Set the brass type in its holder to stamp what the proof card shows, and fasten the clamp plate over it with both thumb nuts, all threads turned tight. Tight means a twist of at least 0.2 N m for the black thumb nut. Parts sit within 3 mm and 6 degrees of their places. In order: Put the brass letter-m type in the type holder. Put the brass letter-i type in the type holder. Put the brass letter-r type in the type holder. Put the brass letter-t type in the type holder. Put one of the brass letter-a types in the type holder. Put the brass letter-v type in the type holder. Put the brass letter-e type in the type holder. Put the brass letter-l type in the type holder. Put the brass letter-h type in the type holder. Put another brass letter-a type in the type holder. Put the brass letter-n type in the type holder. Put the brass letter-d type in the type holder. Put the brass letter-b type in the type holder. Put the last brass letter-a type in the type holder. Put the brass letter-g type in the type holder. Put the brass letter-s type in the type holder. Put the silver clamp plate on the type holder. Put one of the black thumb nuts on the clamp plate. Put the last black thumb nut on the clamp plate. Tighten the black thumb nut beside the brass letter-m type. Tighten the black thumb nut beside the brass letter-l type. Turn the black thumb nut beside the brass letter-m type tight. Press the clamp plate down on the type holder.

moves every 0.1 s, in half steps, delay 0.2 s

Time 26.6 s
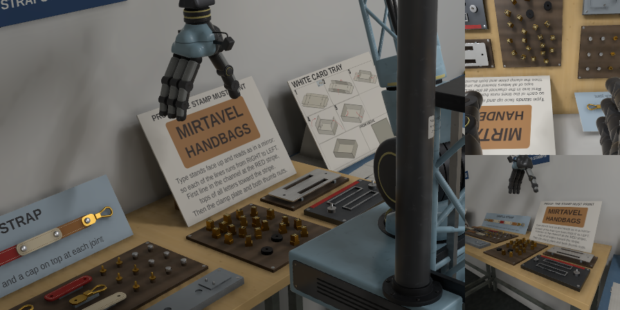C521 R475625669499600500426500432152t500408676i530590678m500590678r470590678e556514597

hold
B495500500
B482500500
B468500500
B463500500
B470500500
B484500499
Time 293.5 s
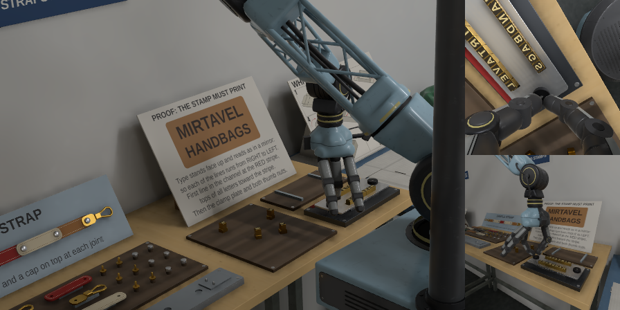C521 R547692679500600500524500403000t500487674i530626655m500511678r470626655e504551599

R502500501499412502500
R500500500499412502500e545470511
R499500502500414500500
R500500500500414500500
R500498500500414500500
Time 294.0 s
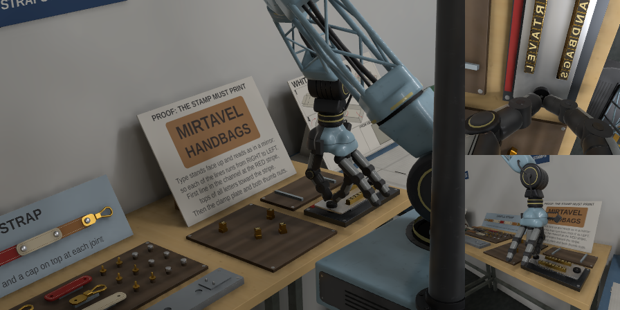C521 R547692679500600500591500458001t500487676i530626655m500511678r470626655e518541603

R502498501502414501500
R500500500500414500500
R500500500500414500500
R499500502499414502500e540484512
R500500500499414502500
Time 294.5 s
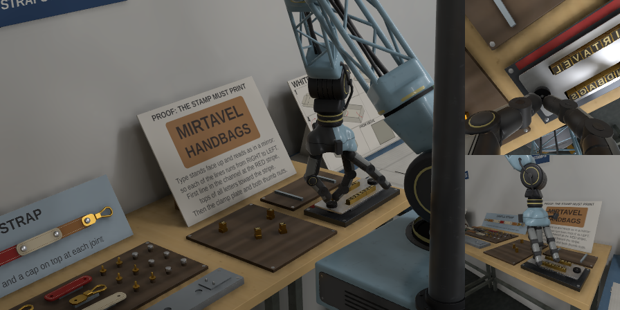C521 R547692679500600500593500537001t500487676i530626655m500511678r470626655e531534606

R500500500500414500500
R500500500500414500500
R500500500500412500500
R500500500500412500500
R498498499500414500500
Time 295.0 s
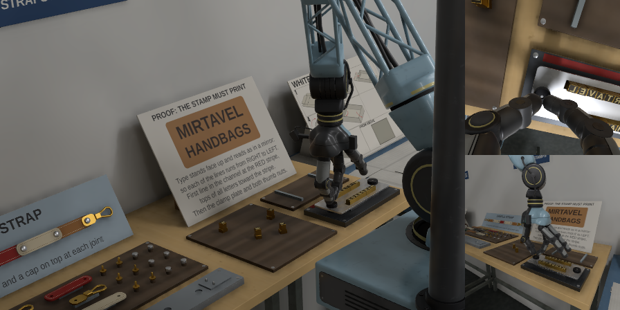C521 R547692679500600500537500593000t500487676i530626655m500511678r470626655e542531609

R498500499500414500500
R500500500499414502500
R500500500499414502500
R500500500500414500500
R498500499500414500500
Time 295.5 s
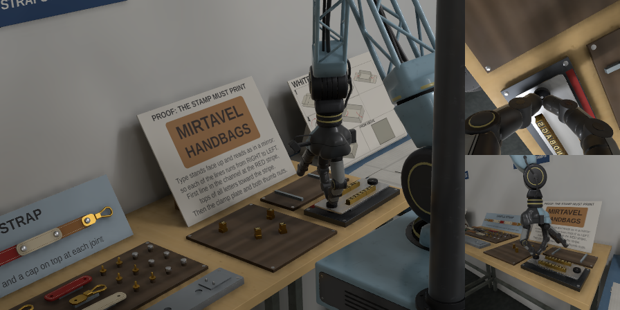C521 R546692679500600501465499594000t500487676i530626655m500511678r470626655e550529612

R500500500500414500500e529496509
R502500499500414500500
R499500498500414500500
R500500500500414500500
R502500501500414500500
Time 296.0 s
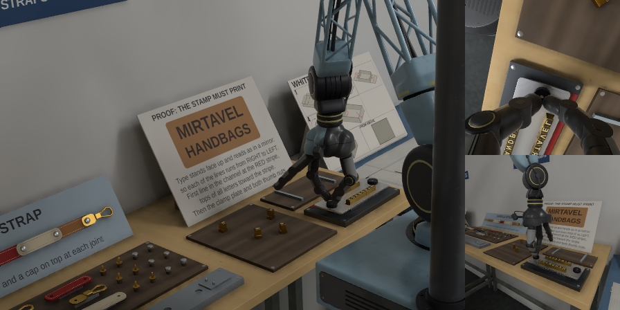C521 R546692679500600501405500531000t500487676i530626655m500511678r470626655e561527615

R500500500500414500500
R501500498498414499500
R501500498498414499500
R500500500500414500500
R500500500499414502500
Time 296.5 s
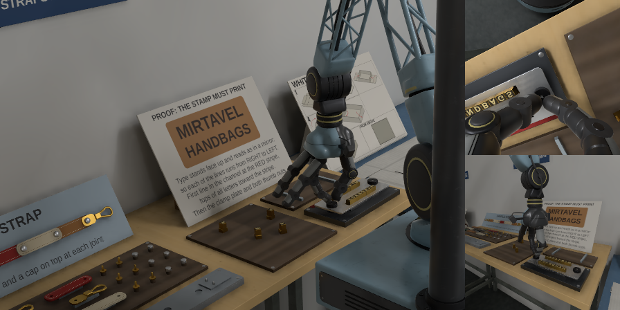C521 R547692679500600500412500452000t500487676i530626655m500511678r470626655e570527618

R500500500499412502500
R502500501500416500500e529502509
R500500500500432500500
R499500498500452500500
R500500500500474500500
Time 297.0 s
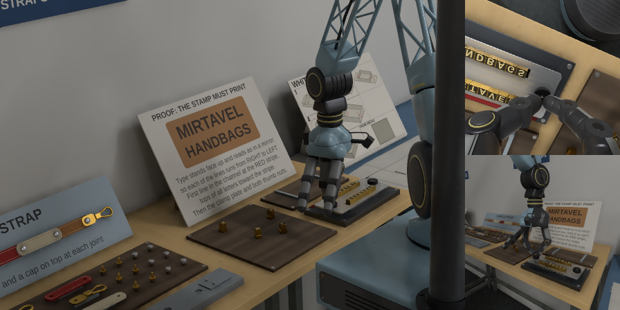C521 R547692679500600500472500404000t500487676i530626655m500511678r470626655e579528621

hold
R500500500
hold
R502502501
R500508500
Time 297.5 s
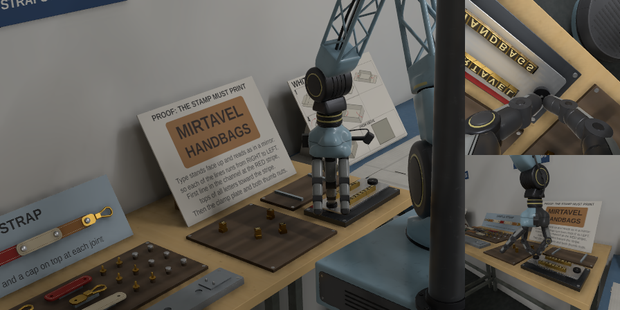C521 R547692679500600500489500401000t500487676i530626655m500511678r470626655e580528621

R500516500499502502500
R500514500499518502500
R501512502500538500500t500501500m500501501
R499512502500562500500t500503499m500502502
R499512502500578500500m500501502
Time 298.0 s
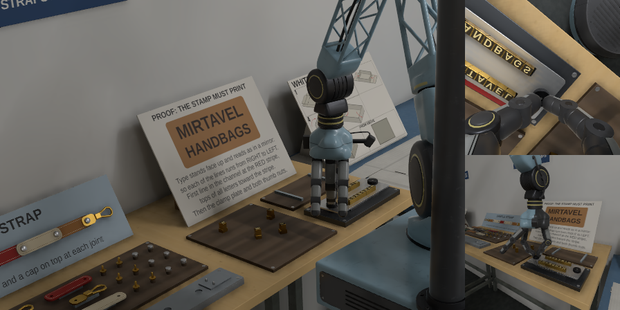C521 R547693679499600500480500402000t500486676i530626655m500510677r470626655e580529622

R499512502500586500500t500504499m500499502
R499512502501590498500m500497502
R499512502501590498500t500505498m500496501
R501512502501588498500e454504492
R503514503500588500500e454506494
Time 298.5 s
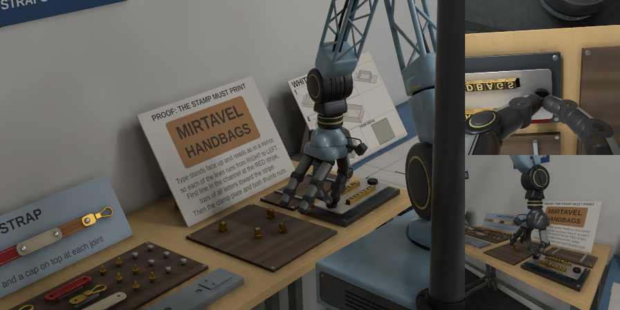C521 R546693679499600500419499441000t500486676i530626655m500510677r470626655e572528620

R504514501500590500500e456506495
R504514501501590498500e457506496
R502514501499588498500
R502514501499588498500
R504514501499588498500
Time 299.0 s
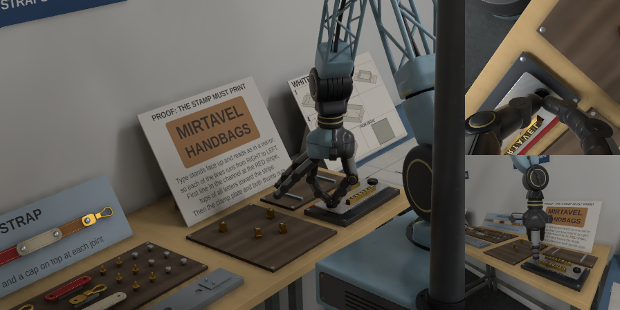C521 R546693679498600500403498526000t500486676i530626655m500509677r470626655e561528616

R504514499499588498500t500502499m500502501
R504514499499590498500t500503499m500504502
R504512499499590498500t500504498m500505502
R502512499499588498500m500504503
R502512499499588498500t500504498m500502503
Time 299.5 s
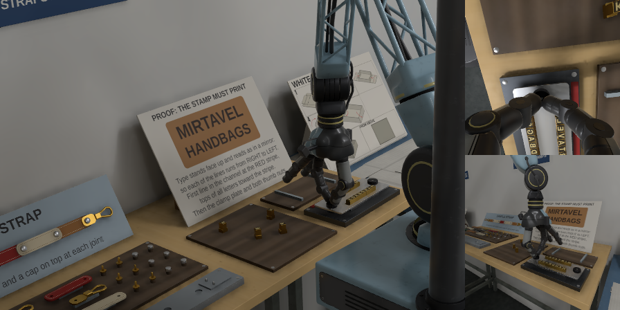C521 R546693680499600500453499588000t500487676i530626655m500510677r470626655e551529613

R502512499499588498500m500500502
R502512499498588499500e450516493
R503512497498588499500
R503512497498590499500
R501512496498590499500
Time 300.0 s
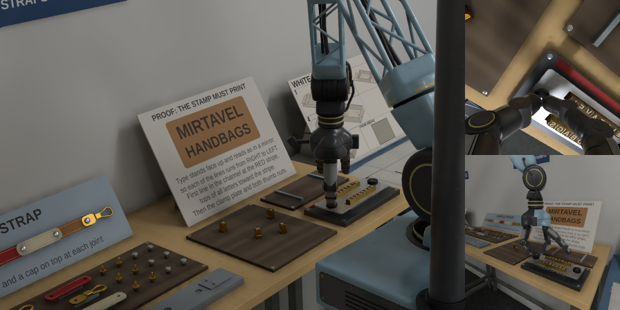C521 R547693680499600501532500595000t500486676i530626655m500510677r470626655e540532610

R501512496498588499500
R501512496498588499500
R501512496498588499500
R499512496498588499500
R499512498498588499500
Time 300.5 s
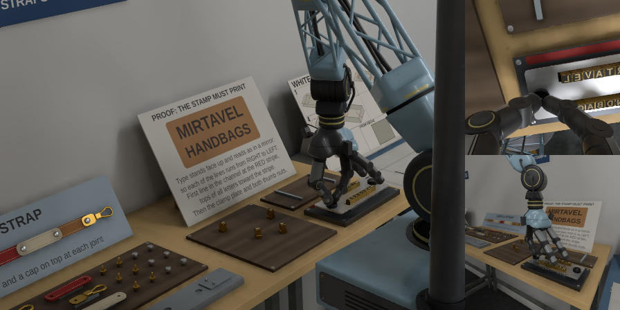C521 R547693680499600501591501542000t500486676i530626655m500509677r470626655e529536607

R499512498498588499500e443534493
R499512498498588499500e443536493
R499512498498588499500e447534495
R499512498500588500500e452536494
R498512499500588500500e452536494
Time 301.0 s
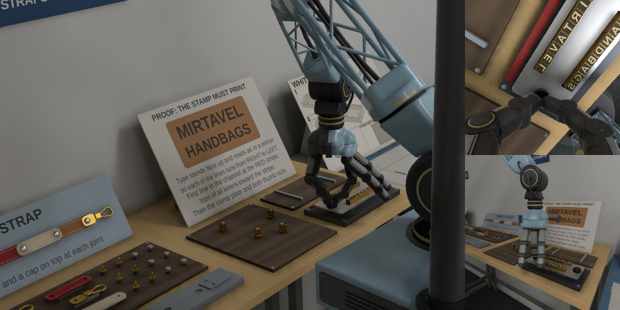C521 R547693679500600500593501463000t500486676i530626655m500509677r470626655e516542603

R498512499500588500500e454538494
R498512499499590502500e453540496
R498512499499590502500e456542495
R496512499500588500500
R496512499500588500500
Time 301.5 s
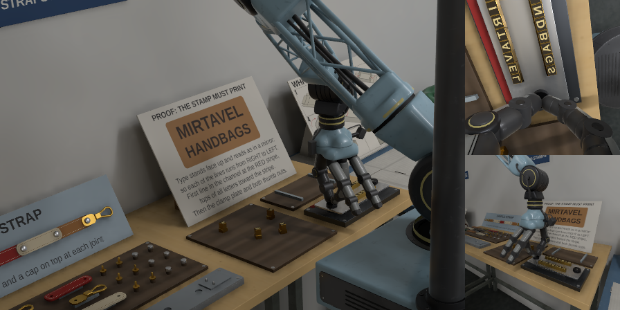C521 R547693679499600500544501410000t500487676i530626655m500508677r470626655e506549601

R496512499500586500500t500500501m500506503
R496512499499570502500m500509504
R496510501499550502500m500510504
R496512499498528501500m500508504
R496512499m500508504
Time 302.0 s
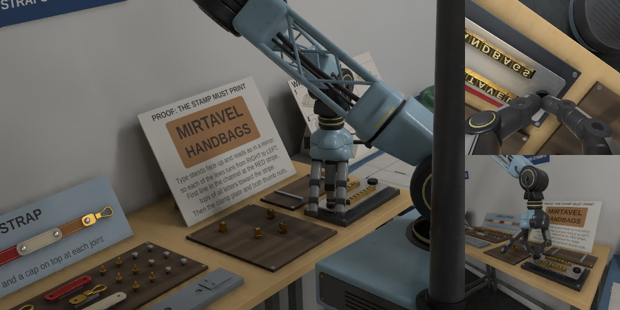C521 R547693679499600501470500405000t500487676i530626655m500508676r470626655e497559598

R496512499500502500500t500500499
R496510499m500509504
R496504499e494506498
R496496499
R497488497t500501500m500510504
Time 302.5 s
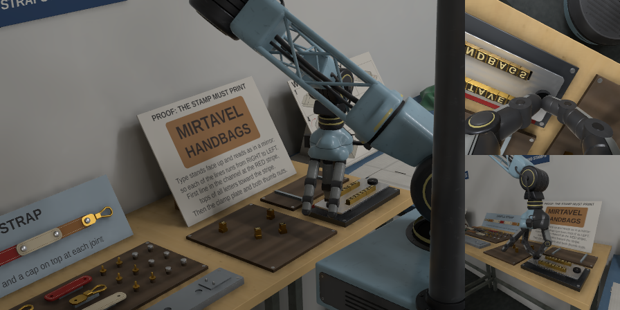C521 R547693679500600500466500406000t500487676i530626655m500508677r470626655e496560598

R499484498m500509504
R500488500m500499500
Rm500494498
Rm500493497
hold
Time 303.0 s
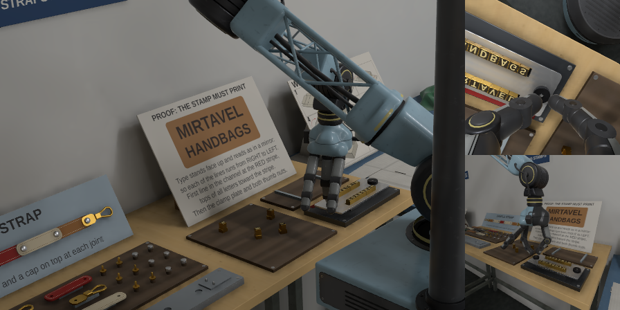C521 R547691679499600500465500406004t500488675i530626655m500515680r470626655e496558596

R502500501500498500500t500483501i500498501m500517500r500499502
R500500500500488500500t500469493m500530492
R500500500500474500500t500475487i500499501m500523487
R502500501500448500500t500488483m500509483
R502500501500426500500t500500487m500497489e531468509
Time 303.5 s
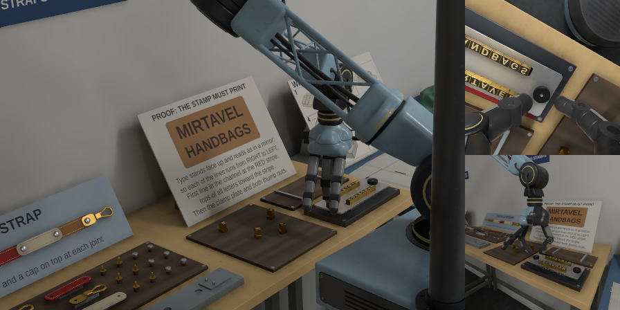C521 R547691679499600500471500404038t500469673i530624657m500531674r470625656e496558596

R502500501500414500500t500504493m500493495
R500500500500412500500m500492499
R502500501500410500500t500503500
R502498501500408500500t500504502e545466509
R502498501500408500500t500496503m500496498r500499501
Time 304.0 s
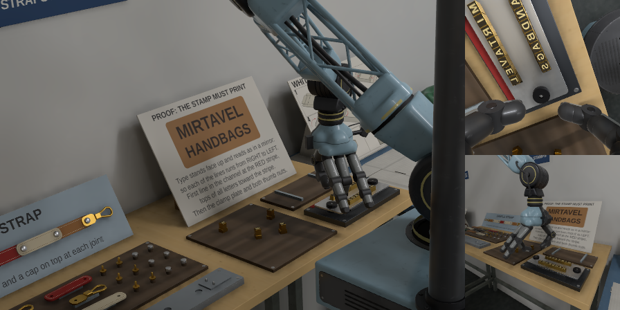C521 R547691679499600500549500413035t500468657i530625657m500527660r470625657e508547600

R502498499500410500500t500505498i500494505m500488495r500496504
R502500499499418502500t500504500i500501500m500499500r500500499
R500504500502440501500t500506498i500499501m500497499r500499501e531482509
R500510500502462501500t500502500i500503498m500506502r500504496
R499526498500482500500
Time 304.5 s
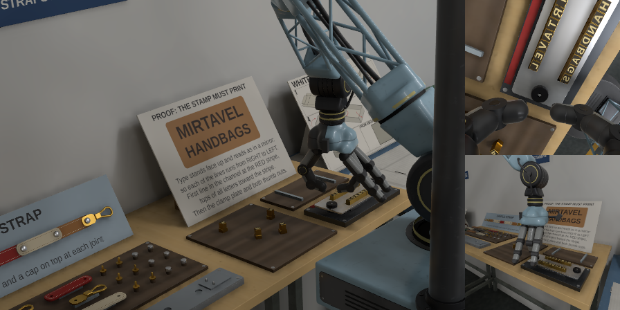C521 R548691679499600500595501467025t500472658i530623659m500520658r470621660e518540602

R502536501t500500501r500504497
R499534502m500502501r500504497
R498522499r500502498
R500510500
hold
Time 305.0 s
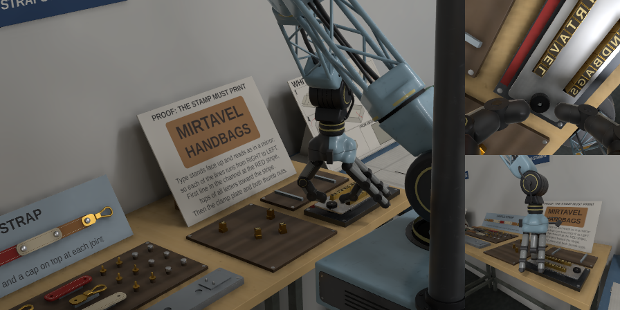C521 R547698679499600500598501479029t500473658i530625657m500525660r470625656e519543607

R500500500r500502498
hold
Rt500502500m500498500r500502498
Rt500505500m500495500
hold
Rt500499500m500495500
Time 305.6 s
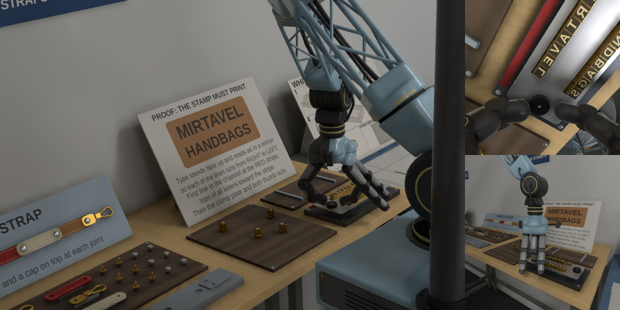C521 R547698679499600500598501479025t500474658i530625657m500523660r470622659e519543608

Rt500499499m500495500
Rm500495500
Rm500495500
Rm500499500
R500500500500504500500t500507497i500498502m500491495r500501499
R498500499500520500500t500514494i500494505m500482489r500497502
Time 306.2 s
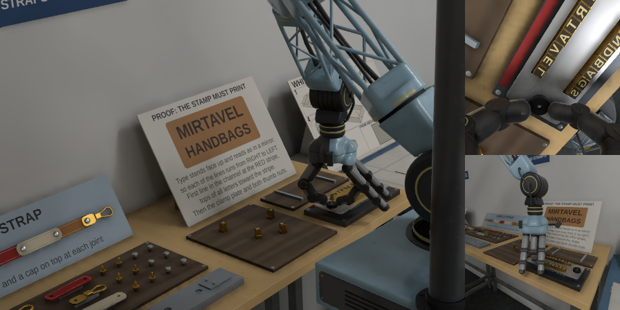C521 R548698679499600500598501479019t500474658i530625657m500516660r470622659e519543608

R498500499500540500500t500518491i500492507m500475484r500493505
R499500498500564500500i500492506r500493506
R499500498500582500500t500519490i500492506m500473482r500495503e452532486
R499500498498590499500i500492506r500498502
R499500498498586499500i500492505r500496502
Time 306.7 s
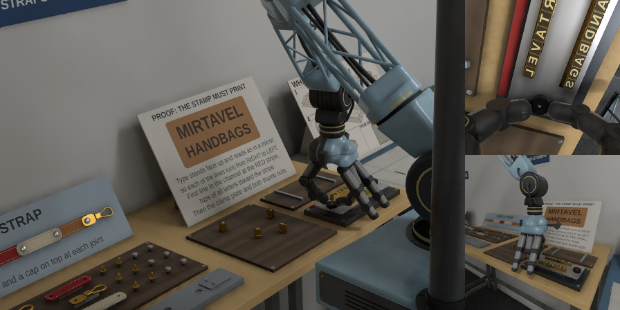C521 R547698679499600501579501439019t500475659i530614665m500517661r470611668e513547605

R500502500501570498500i500492505r500493504
R502502501501550498500
R502502501500526500500i500493504r500493504
Rr500494503
hold
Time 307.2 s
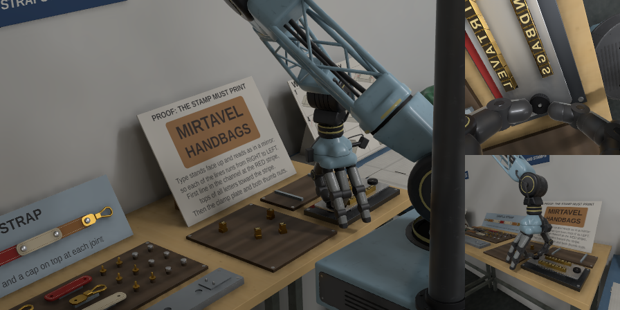C521 R547698678499600501536501407018t500476659i530604672m500517661r470603673e505552603

Ri500497501r500496502
Rt500513493m500480489r500498501
Rt500504498i500501500m500494497r500501500
Rt500499500i500502499m500500501r500502499
Rm500501500
Rt500499500
Rt500498500i500501500m500502500
Rt500495500m500504500
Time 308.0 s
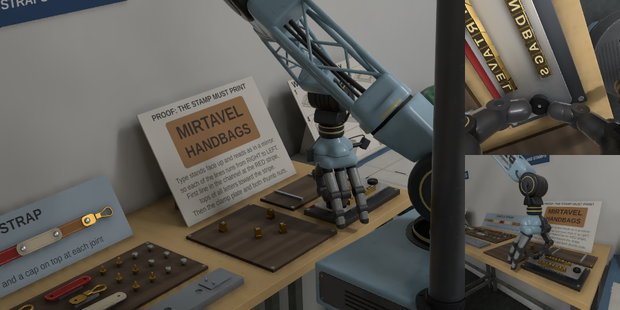C521 R547699678499600500535501406019t500475659i530600674m500517661r470599674e505552603

Rt500494500i500509495m500508500r500510494
Rt500497499i500513491r500516490
Rt500501499i500513491m500504499r500516489
Ri500513490r500514489
Rt500502500i500511491r500510492
R500498500500496500500i500508493
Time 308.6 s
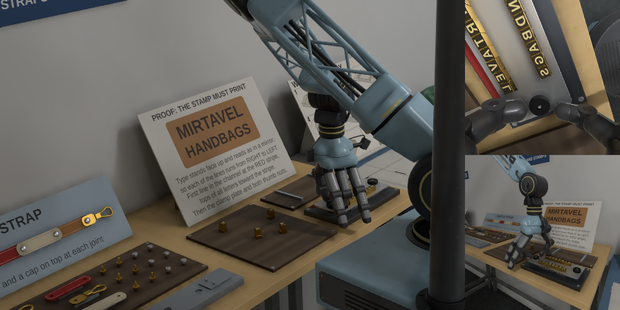C521 R547699678499600500535501406031t500471658i530614665m500525660r470615664e505552603

R500498500500480500500t500501500r500504497
R502500501500460500500i500502498
R502500501500438500500e524482509
R502500501500426500500
R499500502500434500500i500501500
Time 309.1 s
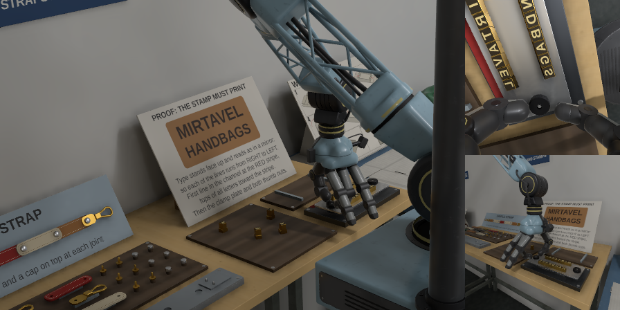C521 R547698679499600500554501416029t500472658i530624657m500525660r470624657e508550604

R501498502500452500500
R502500501500476500500
hold
hold
hold
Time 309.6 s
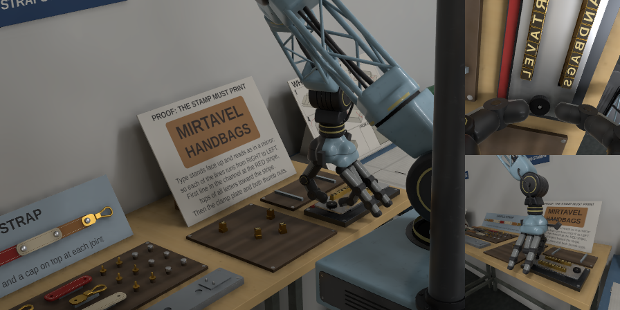C521 R547699679499600500585501447029t500472658i530625657m500525660r470624657e513546606

R500498500t500504500m500496500
R499498502t500505500m500495500
hold
Rt500499500m500495500
Rm500495500
Rm500495500
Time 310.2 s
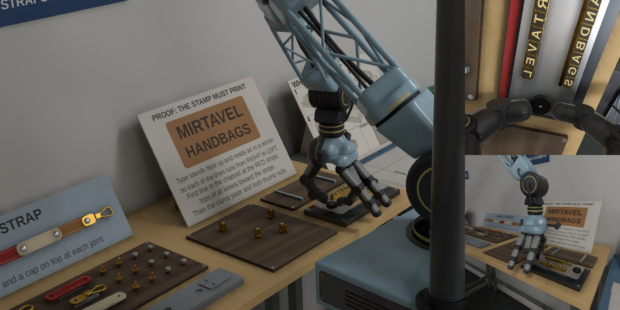C521 R547698679499600500585501447021t500476658i530625657m500520660r470624657e513546606

Rm500495500
R500500500500502500500t500503499m500497499
R498500499500518500500t500508497i500497503m500490494r500495504
R498500499500538500500t500514493i500493506m500482488r500493506
R498500499500560500500t500517491i500491508m500475483r500492506
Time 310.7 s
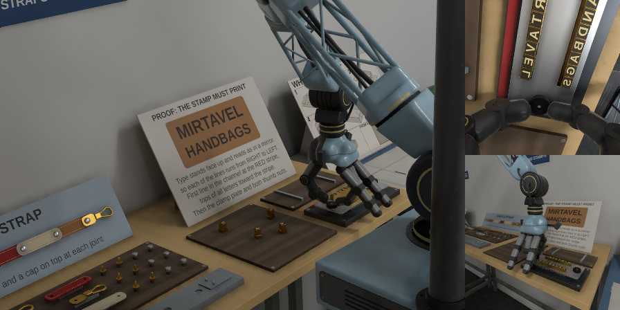C521 R547698679499600500581501442018t500475658i530624657m500516660r470623658e513547606

R498500499501576498500i500492506r500492506
R498502499500570500500t500519490i500492506m500473483r500492506
R496502499500552500500i500494505r500492505e469524491
R500502500500528500500i500498501r500492505
Ri500499500r500492505
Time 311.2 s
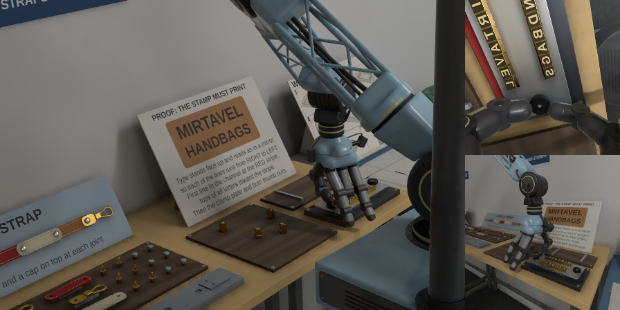C521 R547698679499600500538501408018t500476659i530609670m500517661r470611667e505552603

Ri500497502r500492505
Ri500494503r500492504
Rt500514493i500495503m500479488
Rt500505498i500501499m500492497r500502499
Rt500499500i500505497m500500501r500506497
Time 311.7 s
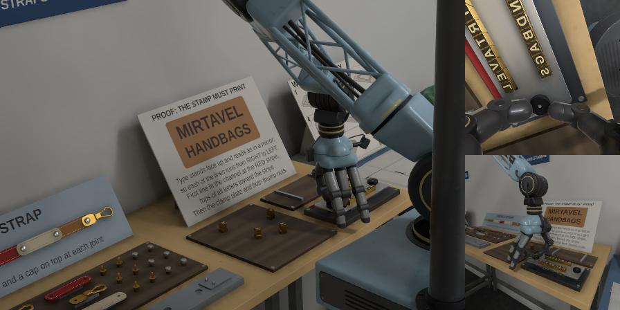C521 R547698679499600501535501406018t500476659i530603673m500517661r470599674e504553603

Rm500501500
Rt500499500
Rt500498500m500502500
Rt500496500m500504500
Rt500494500i500506496m500508500r500507496
Rt500497499i500511492r500513492
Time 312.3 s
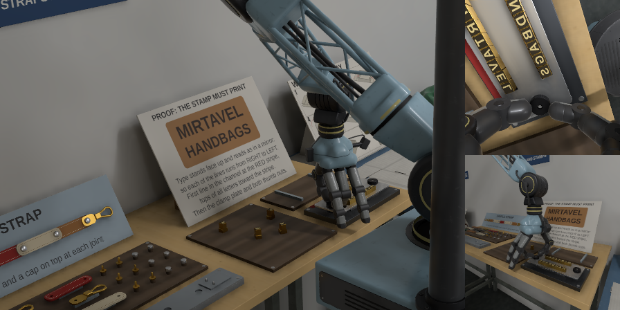C521 R547698679499600500535501406021t500474659i530608670m500518661r470604671e504553603

Rt500500499i500512491m500504499r500514490
Rt500502499i500510492r500512491
Rt500502500i500507494r500508493
R500498500r500505496
R500490500
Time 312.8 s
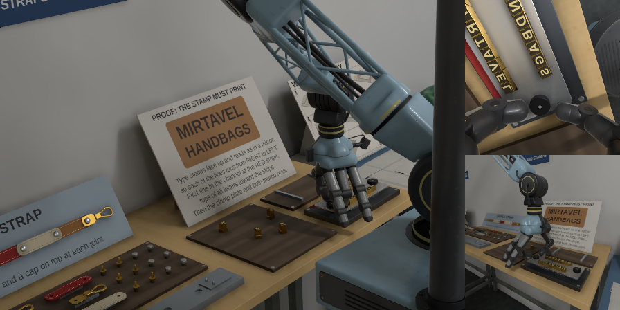C521 R547698679499600500535501406030t500472658i530621660m500525660r470621660e504553603

R501480502i500501499r500501499
R506474508500494500500
R514474517500486500500r500501499
R532484533500472500500
R550494550500458500500
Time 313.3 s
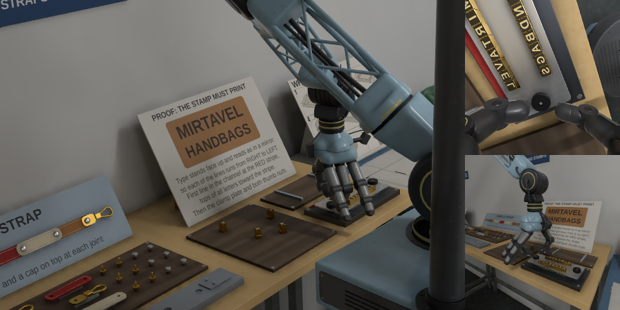C521 R548694680499600501538501407029t500473658i530624657m500525660r470622660e506550602

R565500570500444500500
R576500581500438500500e559510582
R579500584500436500500
R579502584500434500500
R568510573502442501500
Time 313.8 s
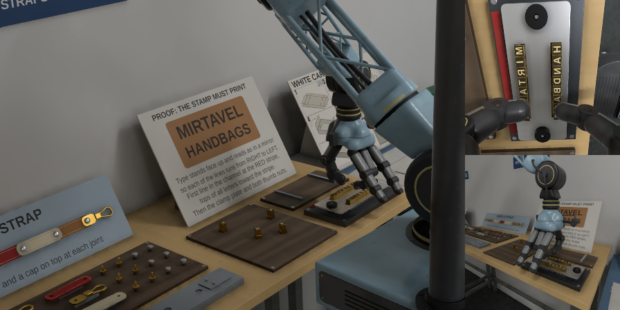C521 R563693696500600500575500434029t500473658i530624657m500525660r470624658e520551621

R551522553502456501500
R528524531502472501500
R514520515502486501500
R505512506
R500506500
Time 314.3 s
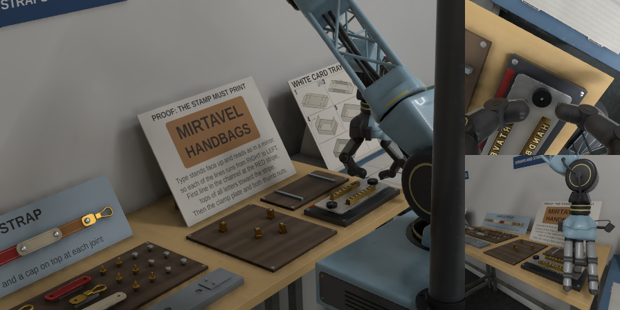C521 R577697711499600500596501471029t500473658i530624657m500525660r470624658e532555634

hold
hold
Rt500501500r500501499
R498500499501500498500t500504500m500496500
Rt500505500m500495500
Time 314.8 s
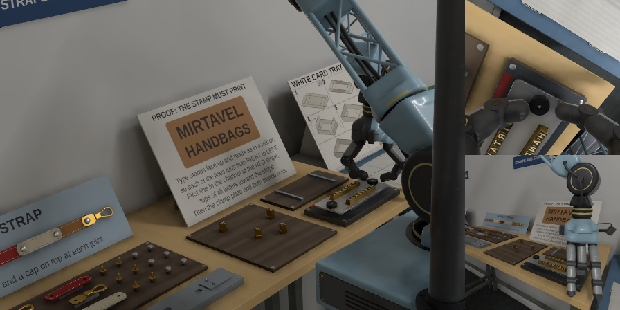C521 R577698712499600501596501471029t500473658i530624657m500525660r470624658e532555635

Rm500495500
Rt500499500m500495500
Rm500495500
Rm500495500
R500500500500504500500m500495500
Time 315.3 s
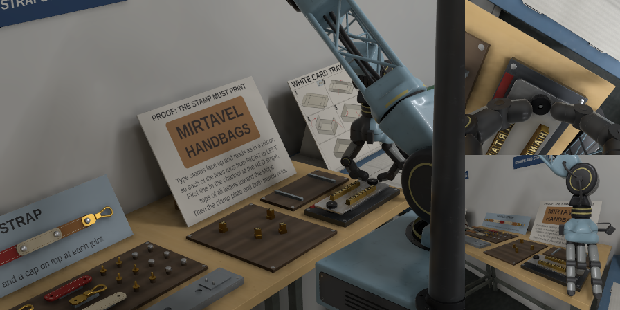C521 R577698711500600501596500471019t500475658i530624657m500518660r470623659e531555634

R500500500500518500500t500502499m500498499
R498500499500538500500t500508496i500496504m500490494r500499500
R498500499500562500500t500514493i500493506m500481488r500496503e465524500
R499500498500580500500t500517491i500493506m500475483r500493506
R497500497500588500500i500492506r500494505
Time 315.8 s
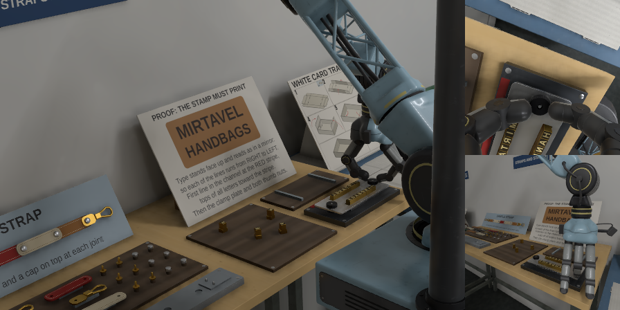C521 R577698711500600501585500447019t500475658i530621660m500517661r470618663e527558634

R498500499500588500500t500518491i500492506m500473483r500495503
R498500499500572500500t500518490i500492506r500496503
R498500499500552500500i500492505r500496503e473524498
R500502500500528500500i500492505r500494503
Ri500494504r500498501
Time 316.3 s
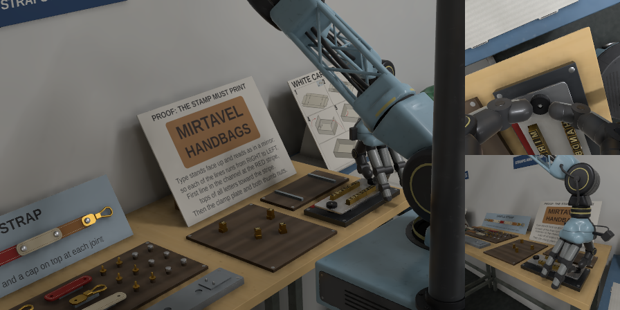C521 R577698711500600501532501405018t500476659i530609669m500517661r470610669e518565634

Ri500494504m500472482r500499501
R500502500i500496502r500495503
Rt500514492i500499500m500478487r500495502
Rt500505498i500502499m500492497r500499500
Rt500499500i500503498m500500501r500505497
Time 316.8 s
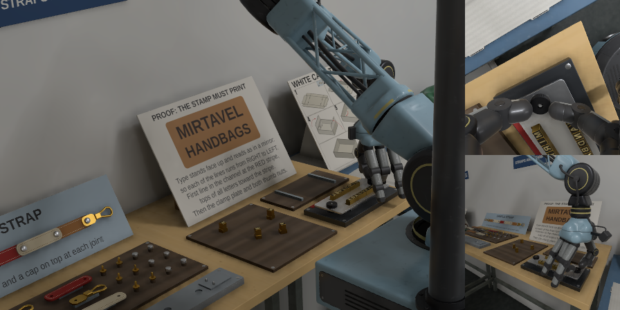C521 R577698711500600501528501404018t500476659i530601674m500517661r470602673e518566634

R500502500500502500500i500502499m500501500
Rt500499500
Rt500498500m500502500
Rt500496500m500504500
Rt500494500i500507496m500508500r500506496
Rt500497499i500513491m500506499r500511492
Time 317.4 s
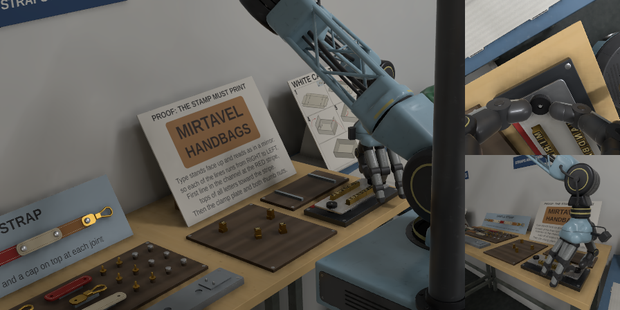C521 R577698711500600501527501404021t500474659i530604672m500519661r470607671e518566634

Rt500500499r500513491
Rr500511491
Rt500502500i500506496r500507494
R500500500500498500500r500504496
R500500500500482500500i500505496r500503498
